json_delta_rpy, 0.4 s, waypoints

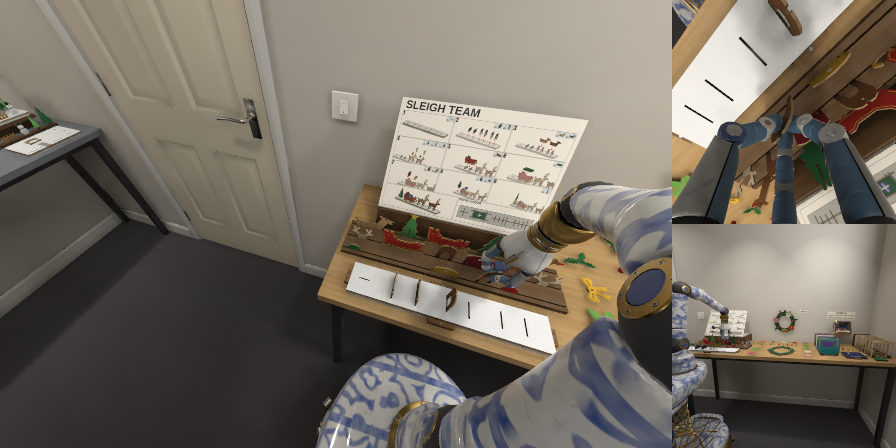R 417 -99 95, 9 12 -99, 96 24 12, 1, tips 0 -10 147, 6 5 146, -6 5 146. Base. Head 16 48. Camera 16 173 605, 65 19 -74, 28 -96 0

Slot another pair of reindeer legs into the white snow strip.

{"arm": {"position": {"x": -23.1, "y": -1.3, "z": 0.6}, "rotation": {"roll": 5.8, "pitch": -9.7, "yaw": 22.8}, "grip": 0.00, "thumb": {"thumb_x": 0.0, "thumb_y": 9.5, "thumb_z": -4.6}, "index": {"index_x": -10.4, "index_y": -6.8, "index_z": -6.5}, "middle": {"middle_x": 9.8, "middle_y": -6.3, "middle_z": -6.0}}, "base": {"forward": -0.1, "left": -0.1, "turn_left": 0.0}}
